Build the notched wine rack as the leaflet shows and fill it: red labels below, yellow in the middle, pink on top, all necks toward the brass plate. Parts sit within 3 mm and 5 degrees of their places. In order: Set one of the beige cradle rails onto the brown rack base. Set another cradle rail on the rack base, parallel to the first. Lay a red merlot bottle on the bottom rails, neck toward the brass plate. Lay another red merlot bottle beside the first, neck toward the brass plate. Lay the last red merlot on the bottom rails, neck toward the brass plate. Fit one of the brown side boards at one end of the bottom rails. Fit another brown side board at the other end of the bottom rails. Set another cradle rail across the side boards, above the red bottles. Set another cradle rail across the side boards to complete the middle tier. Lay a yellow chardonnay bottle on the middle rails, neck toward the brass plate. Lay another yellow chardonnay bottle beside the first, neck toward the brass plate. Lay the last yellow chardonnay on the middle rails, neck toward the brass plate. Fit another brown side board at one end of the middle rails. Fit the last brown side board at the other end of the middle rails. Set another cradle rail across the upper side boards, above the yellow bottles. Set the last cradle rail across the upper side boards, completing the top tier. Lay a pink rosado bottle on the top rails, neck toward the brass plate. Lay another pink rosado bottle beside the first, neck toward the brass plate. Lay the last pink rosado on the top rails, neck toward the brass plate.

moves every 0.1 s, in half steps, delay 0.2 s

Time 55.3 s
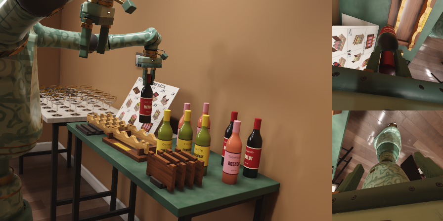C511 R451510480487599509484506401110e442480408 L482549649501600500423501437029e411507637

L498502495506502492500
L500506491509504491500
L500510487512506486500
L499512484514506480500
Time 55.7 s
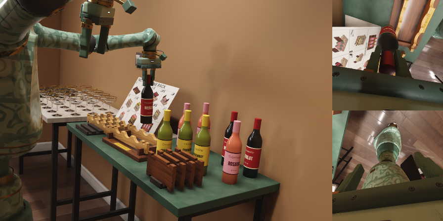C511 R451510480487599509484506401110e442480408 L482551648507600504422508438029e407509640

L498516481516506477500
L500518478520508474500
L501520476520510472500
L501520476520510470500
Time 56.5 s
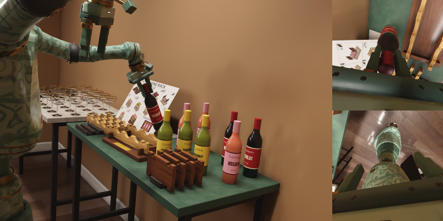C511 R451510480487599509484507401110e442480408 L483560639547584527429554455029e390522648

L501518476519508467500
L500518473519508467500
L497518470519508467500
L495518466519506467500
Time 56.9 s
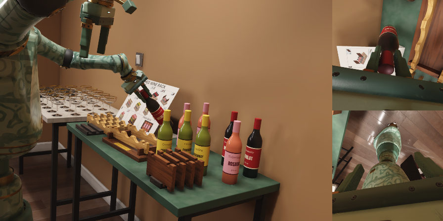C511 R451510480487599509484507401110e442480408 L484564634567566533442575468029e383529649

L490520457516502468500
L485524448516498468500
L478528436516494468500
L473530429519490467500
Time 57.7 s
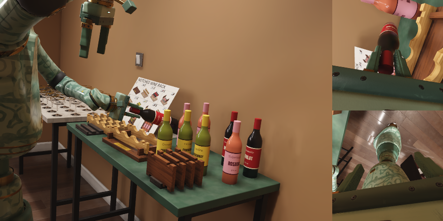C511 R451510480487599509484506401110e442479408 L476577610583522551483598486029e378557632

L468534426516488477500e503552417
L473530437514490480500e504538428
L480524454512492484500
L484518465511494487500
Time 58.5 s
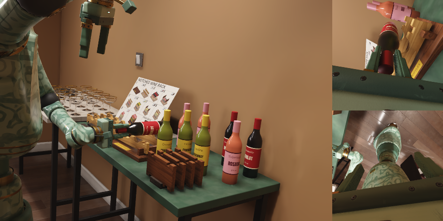C511 R451510480487599509484507401110e442480408 L467590590577498564504600499029e378572607

L500494500
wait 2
L499496502504498496500
L499500502504496496500
L501506503504494496500
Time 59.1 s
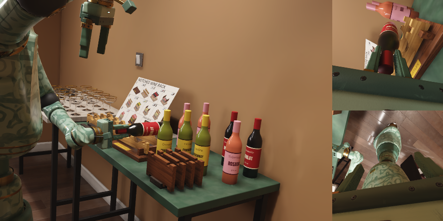C511 R451510480487599509484507401110e442480408 L468590590577498564503600499029e379572606

L500508504504492497500
L500510504
L499512502502496496500
L498512499504498493500
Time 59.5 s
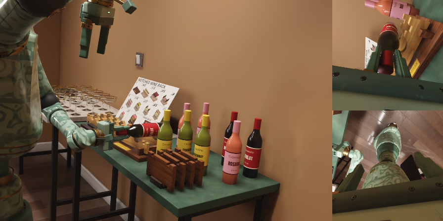C511 R451510480487599509484507401110e442480408 L468592591574498568503600500029e379572604

L498512499
L498510499
L498510499
L499506502504500496500
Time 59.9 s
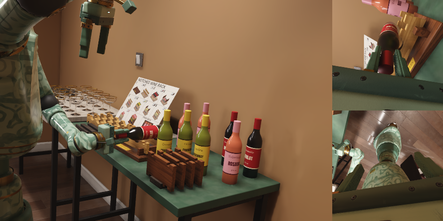C511 R451510480487599509484507401110e442480408 L468596591572498569504600499029e379573601

L500502500
L500498500504500496500
L498496499504500496500
hold
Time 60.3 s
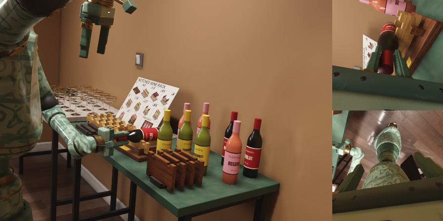C511 R451510480487599509484507401110e442480408 L468598591572497569504600500029e380573600

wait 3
L498494499
L498492499
L498494499504500496500
hold
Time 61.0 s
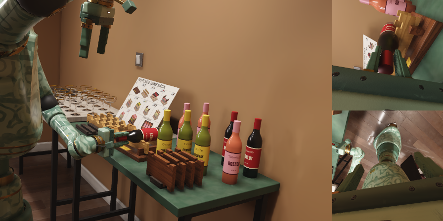C511 R451510480487599509484507401110e442480408 L468598591572497569504600500029e379573600

hold
L500494500500500500530
hold
hold
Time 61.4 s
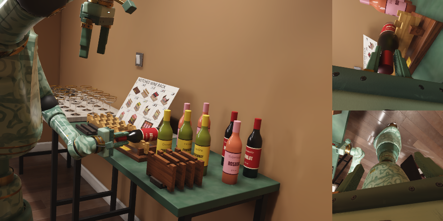C511 R451510480487599509484507401110e442480408 L468598591572497569504600501029e379573600

hold
L496502498501500498500
L492502494
L486500488
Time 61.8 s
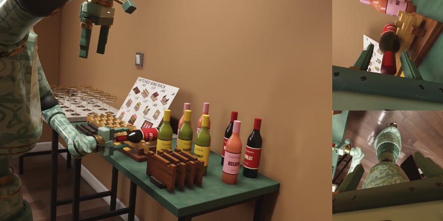C511 R451510479487599509484507401110e442480408 L468597591572496569504600501059e379573600

L476500477
L467500468
L462498459497500501500e481508484
L466492456495500502500
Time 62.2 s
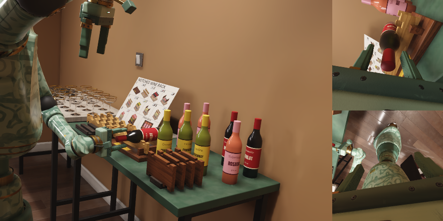C511 R451510480487599509484507401110e442480408 L464598588572496569505600501059e376575598

L483484462487500505500
L502474470480500508500
L522464478475500510500
L538458483471502513500
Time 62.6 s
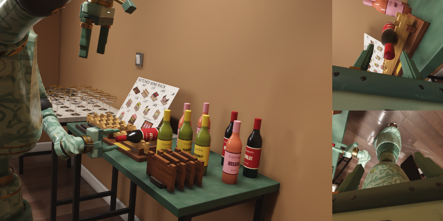C511 R450510479487599509484507401110e442480408 L459595580572503569502600494059e374576595

L545456486469502514500
L546454487467502513497
L546454485468504511500e537490489
L544456484470504512500e537488489
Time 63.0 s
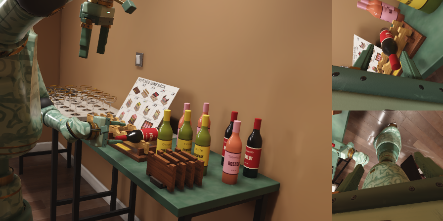C511 R451510479487599509484507401110e442480408 L467587576572523565493596473059e379575593

L540460486473504509500
L532466489478504509500
L521476493484504505500
L513484495490502502500
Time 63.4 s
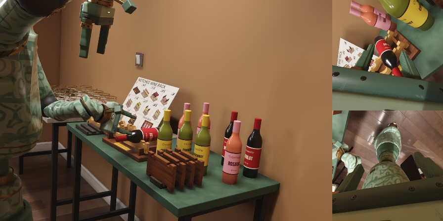C511 R451510479487599509484507401110e442479408 L476578573572541556485588454056e386573590

L505492498
L501496498499500502500
hold
L499500502
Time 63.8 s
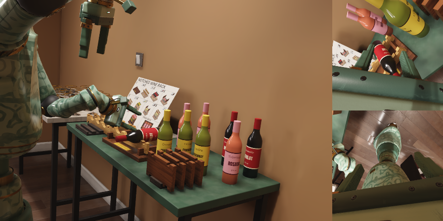C511 R451510479487599509484507401110e442479408 L478576572571546553483584449056e388572589

hold
B502500496
B506499489
B511499481
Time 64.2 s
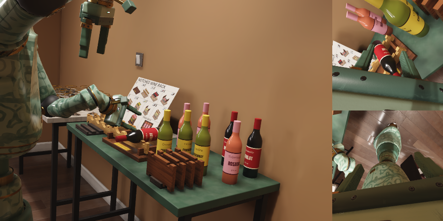C511 R451510479487599509484507402110e442479407 L478576572571547552482584449056e388572589

B516498473
B520498466
B523497460
B526497455
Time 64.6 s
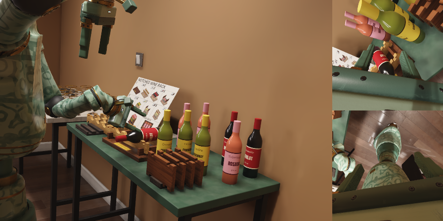C511 R453510475487599509478507403110e440479403 L486576566574547548479584450056e399572589

B528496451
B530496447
B531496445
B532496445
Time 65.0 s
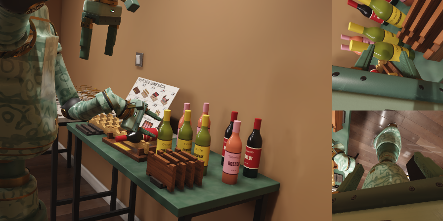C511 R457510466489599511465507406110e434479396 L502576552580547538473584453056e419572585

B531495446
B530495448
B528496450
B526497455
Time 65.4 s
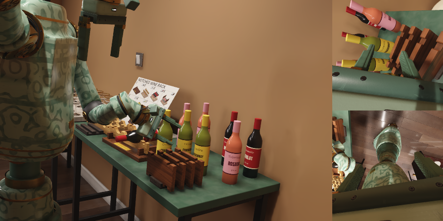C511 R461510454490599513451507413110e427479388 L518576531585547525466584458056e442572578

B523498461
B519498467
B515498473
B511498481
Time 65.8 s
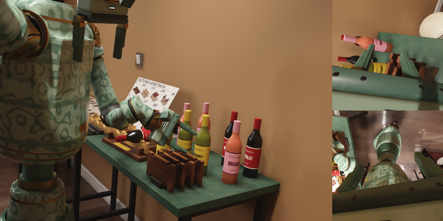C511 R462510444492599514440507420110e421479384 L529576514587547514461584463056e458572570

B506499490
hold
hold
hold
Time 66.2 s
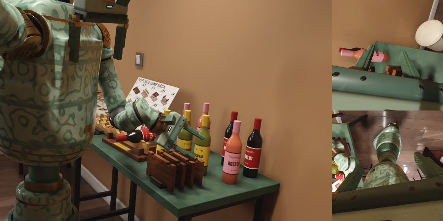C511 R462510440493599514437507423110e419479382 L532576506588547510459584465056e463572567

hold
hold
L506494505499500502500
L513488513499498506500
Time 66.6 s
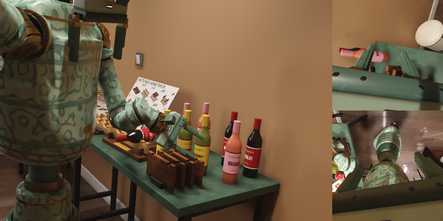C511 R462510440493599514437507423110e419479382 L532576507588547510459584465056e463572567

L529480528498496513500
L543472539496494518500
L557462551495494524500
L566456557494492526500
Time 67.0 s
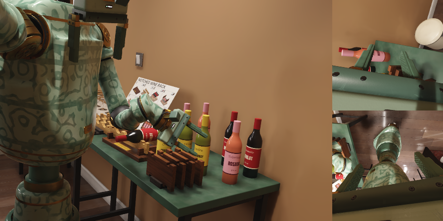C511 R462510440493599514437507423110e419479382 L536573511585552511455581463056e465571567

L568452561493490528500e544470475
L570450561492490530500
L572448562490490529500
L569450563488490528500
